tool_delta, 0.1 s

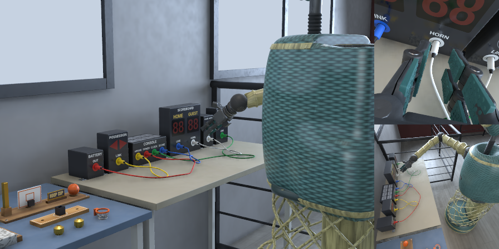R 103 394 2378, -61 63 48, 62 0 79, 28. Base. Camera 515, 0 15 99, 100 0 0

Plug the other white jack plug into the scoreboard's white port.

R504499445500496500540
